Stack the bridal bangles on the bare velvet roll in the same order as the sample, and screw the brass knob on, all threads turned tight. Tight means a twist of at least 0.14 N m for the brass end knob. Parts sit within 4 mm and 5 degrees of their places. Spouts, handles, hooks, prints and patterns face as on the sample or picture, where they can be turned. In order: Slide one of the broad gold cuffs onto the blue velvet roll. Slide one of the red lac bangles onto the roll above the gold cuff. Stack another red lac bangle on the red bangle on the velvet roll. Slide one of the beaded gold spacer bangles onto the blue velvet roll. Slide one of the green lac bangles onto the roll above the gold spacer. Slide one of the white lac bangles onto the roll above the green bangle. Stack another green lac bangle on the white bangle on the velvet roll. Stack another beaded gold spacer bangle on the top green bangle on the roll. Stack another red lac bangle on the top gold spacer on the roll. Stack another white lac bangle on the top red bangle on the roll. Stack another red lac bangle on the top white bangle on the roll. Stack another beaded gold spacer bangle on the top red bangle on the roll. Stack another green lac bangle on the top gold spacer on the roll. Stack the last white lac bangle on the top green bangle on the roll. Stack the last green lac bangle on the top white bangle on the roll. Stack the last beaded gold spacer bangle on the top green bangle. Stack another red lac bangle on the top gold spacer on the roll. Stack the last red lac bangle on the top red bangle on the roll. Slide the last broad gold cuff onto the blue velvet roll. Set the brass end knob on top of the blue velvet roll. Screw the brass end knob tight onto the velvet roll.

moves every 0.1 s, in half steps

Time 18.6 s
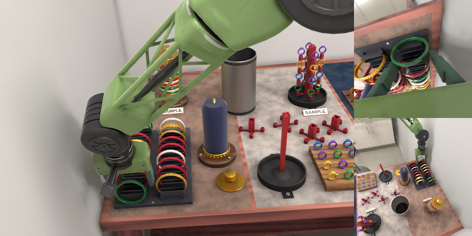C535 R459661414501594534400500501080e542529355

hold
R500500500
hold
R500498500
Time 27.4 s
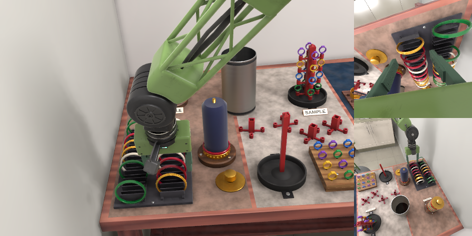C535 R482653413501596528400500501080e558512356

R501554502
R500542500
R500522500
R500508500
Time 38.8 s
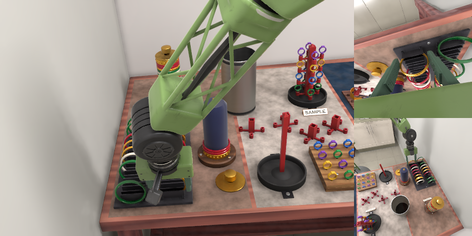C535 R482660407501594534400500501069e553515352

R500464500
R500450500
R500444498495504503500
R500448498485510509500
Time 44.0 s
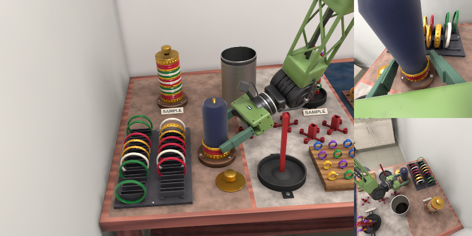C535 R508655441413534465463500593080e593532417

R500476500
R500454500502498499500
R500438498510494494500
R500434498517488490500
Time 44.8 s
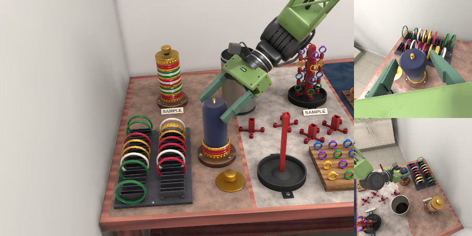C535 R508630441425554461447487584080e600510401

R480436483527480482500
R463448468527480482500
R450466461528480480500
R443478457528480480500
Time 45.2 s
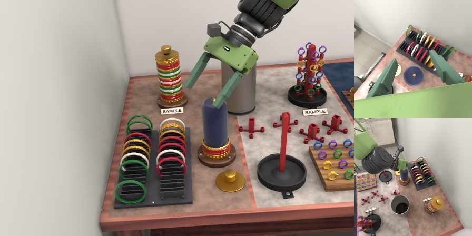C535 R503619436438569464434479573080e597501387

R439488454529480482500
R438496452529480482500
R438504452527480482500
R439510454527480482500
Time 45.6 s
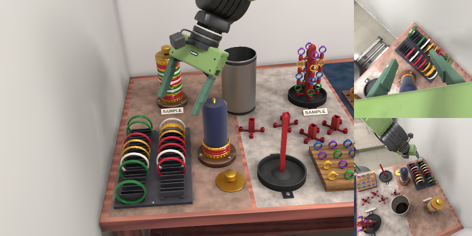C535 R488617425456586473420476554080e586500376

R439514454527480482500
R439518454527480482500
R441526455527480482500
R443530457529480482500
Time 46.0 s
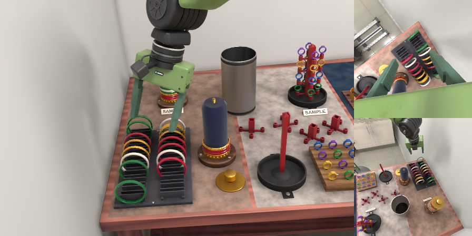C535 R476621416470594484410478538080e574503366

R446536460529480482500
R449544463529480482500
R455554466527480482500
R462560470527480482500
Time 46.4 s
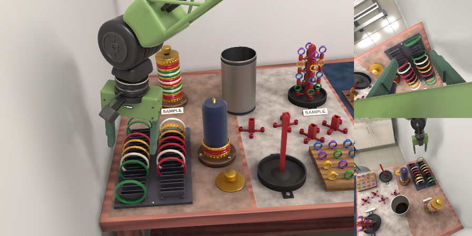C535 R464631406486599504403485517080e560510357

R472570479529480482500
R481572487529480482500
R491562494525482483500
R498548500520486486500
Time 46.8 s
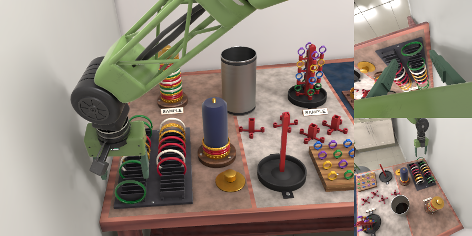C535 R459646403497597522400497500080e548519350

R502524500512492493500
hold
hold
hold
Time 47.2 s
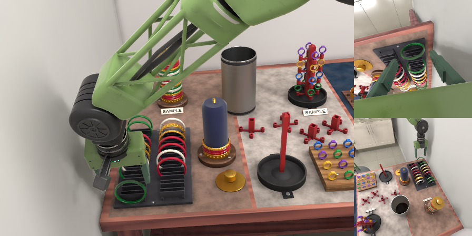C535 R459649403499596528400500497080e546521349

R501528502
R501552502
R500556502
R500540500
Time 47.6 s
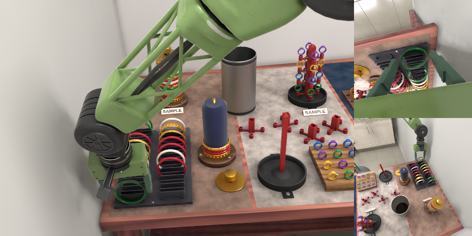C535 R459658404499596527400500497080e543525351

R502524500
hold
hold
hold
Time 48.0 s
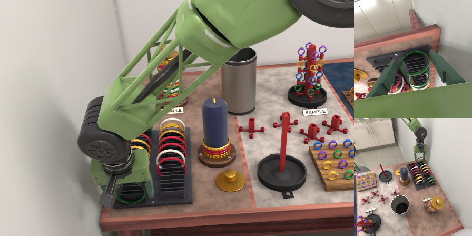C535 R460660404499596528400500497080e542526351

R500500500500500500486
hold
hold
hold
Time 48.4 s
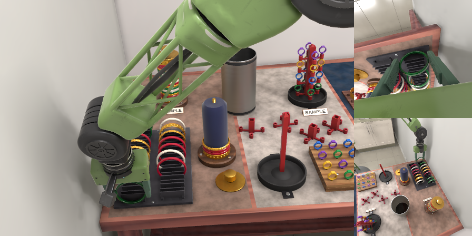C535 R460660404499596528400500497069e542526351

R500498500
R500486500
R500472500500500500496
R500456500
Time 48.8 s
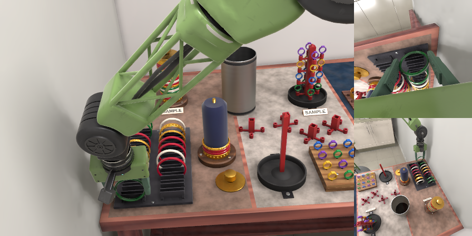C535 R459657404499596528400500497069e544525351

R500448500498500501500
R498440500490506508500
R498436500480514514500
R500438500473518516500
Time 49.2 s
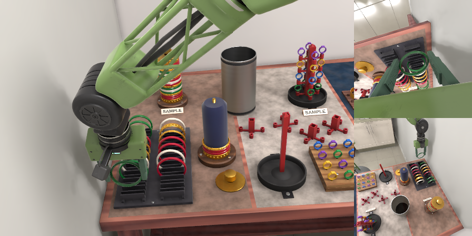C535 R459645403495598520400495502069e550518351

R502440500471520518500
R509442506470520519500
R518444513470518519500
R526448519471518518500
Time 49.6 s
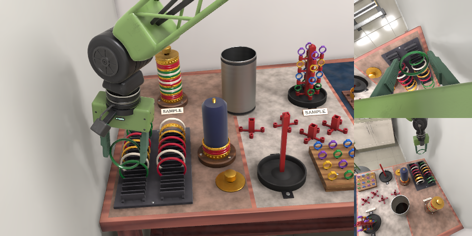C535 R460633404485599503403484517069e560510357

R532454522471520518500
R535460525470520519500
R538466530470518519500
R541474533471518518500
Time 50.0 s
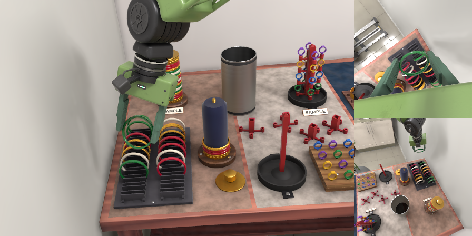C535 R469623410468593483410476537069e571505365

R543478533471520518500
R545482534470520519500
R547486536472518520500
R547490536473518518500
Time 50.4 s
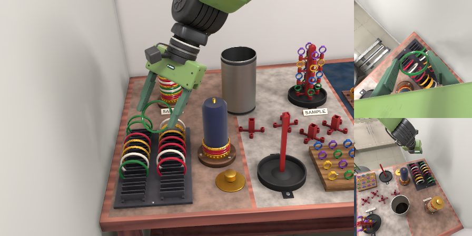C535 R479619418452582470421474555069e582502374

R547490536471520518500
R547494536471520518500
R549498537470518519500
R547500536470518519500
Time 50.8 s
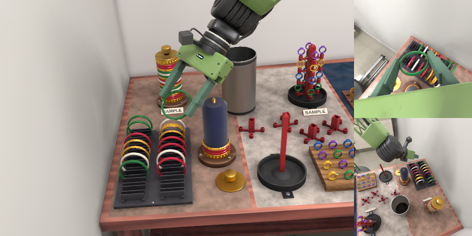C535 R489617426436567462434478572069e591502384

R546502538471518518500
R547502536473520518500
R549506537473520518500
R549510537470518519500
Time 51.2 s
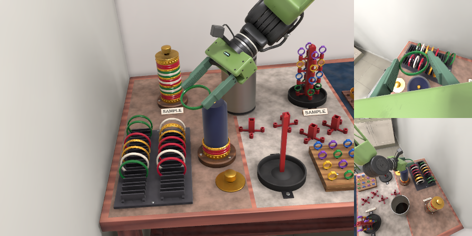C535 R499617434422549460448486584069e598505394

R545512536470518519500
R537510532473518518500
R529508524478516515500
R515506514485510509500
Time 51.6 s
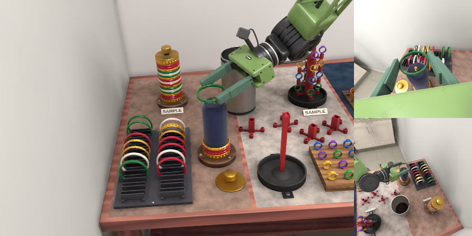C535 R507619440413532463460497592069e603511403

hold
hold
hold
R500518498
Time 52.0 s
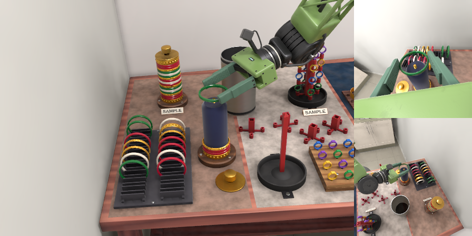C535 R508620442411528464463500593069e603511404

R500538498
R498556500
R500566500
R500576500
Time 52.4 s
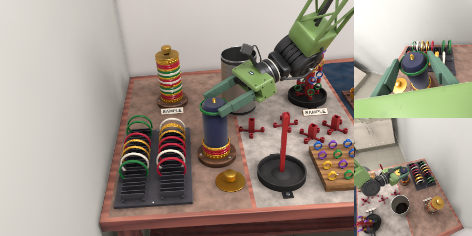C535 R508631441411528464463500593069e600518409

R500582500
R500580500
R500574500
R500558500
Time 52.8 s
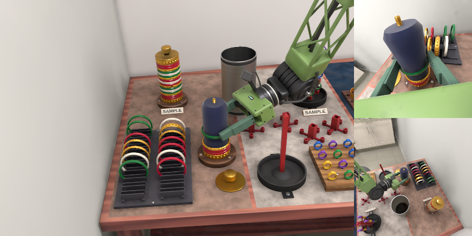C535 R508648441411528464463500593069e595530416

R500538500
R500516500
R500506500
hold
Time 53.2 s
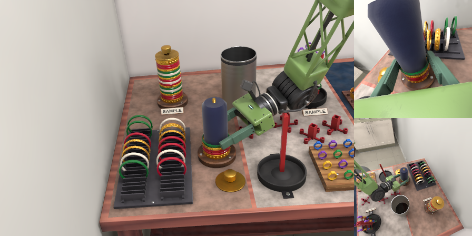C535 R508653441411528464463500593069e594533419

hold
R500500500500500500511
hold
hold
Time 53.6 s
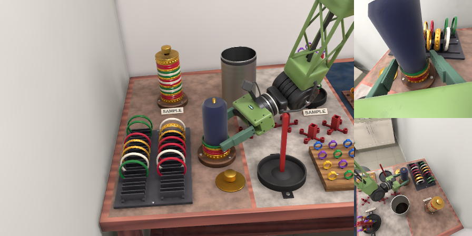C535 R508653441411528464463500593080e594533419

hold
R500488500
R500466500
R500450498505496497500
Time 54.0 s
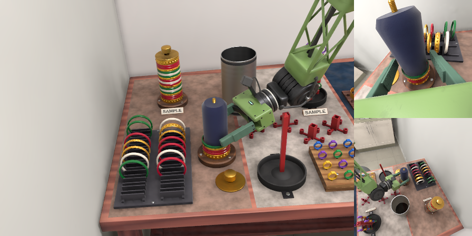C535 R508649441411528464462499593080e595531417

R500448498515490489500
R500448498522486485500
R500446498525482481500
R502446500528480480500
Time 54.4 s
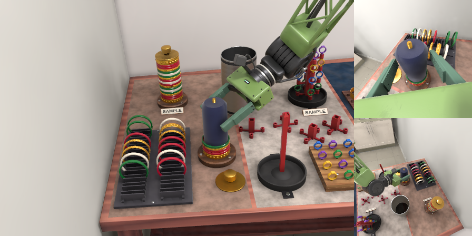C535 R509637441420545460451490587080e598519409

R502446500530482481500
R500444498530482481500
R499446498528482480500
R491450494528482480500
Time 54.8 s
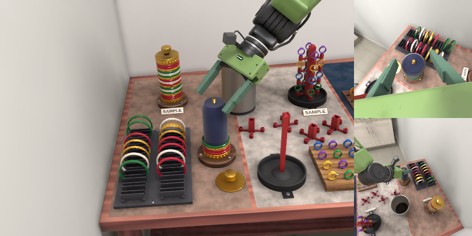C535 R509625441433564462437480575080e600507397

R482452489528480480500
R471460483528480480500
R462474480530482481500
R454486476530482481500
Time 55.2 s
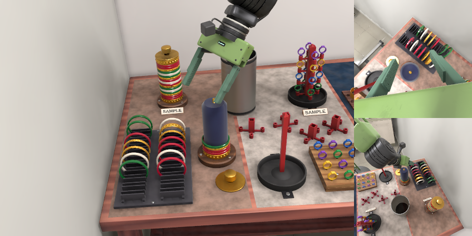C535 R502617437449580469424475560080e596500386

R451498473528482480500
R452510476527482482500
R454518476527480482500
R458528477530480481500
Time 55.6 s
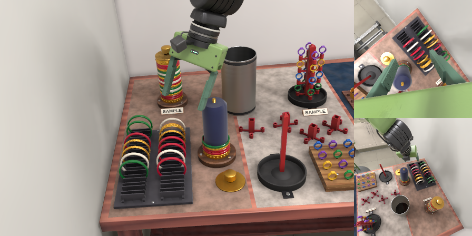C535 R493619432464591479414476545080e587501377

R462538480530482481500
R467542482530482481500
R470546487528482480500
R476550488528482480500
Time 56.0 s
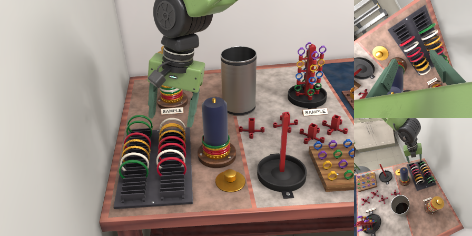C535 R485628428480598495406482527080e575505371

R482554491530482481500
R489554493529482482500
R493556496527480482500
R496558501527482482500
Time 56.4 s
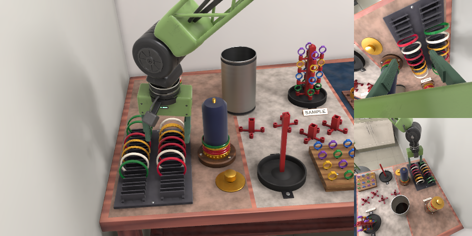C535 R482642427494598517401493508080e565510366

R498554501527484482500
R500554500520488486500
R502560500
R502558500
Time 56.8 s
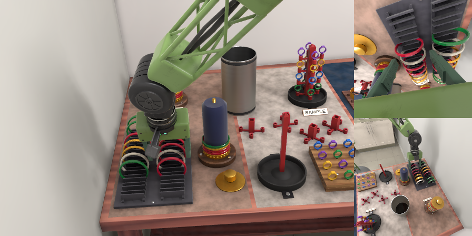C535 R482655427500596528400500501080e557517364

R500548500
R500532500
hold
hold
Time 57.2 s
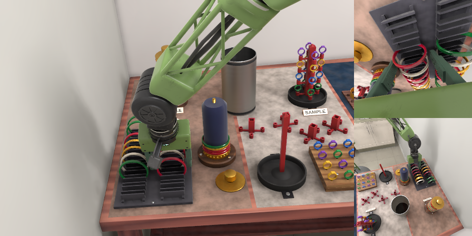C535 R482660427500596528400500501080e555521366

hold
hold
R500502500500500500486
hold
hold
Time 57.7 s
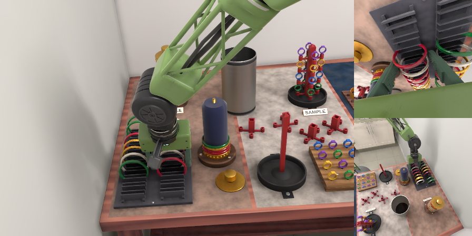C535 R482660427500596528400500501076e555521366

hold
R500498500
R500486500
R500472500500500500496
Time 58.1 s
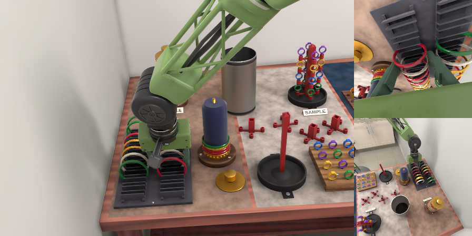C535 R482659427500596528400500501069e555520366

R500456498
R500446498498500501500
R498448500490506506500
R498456500483514512500
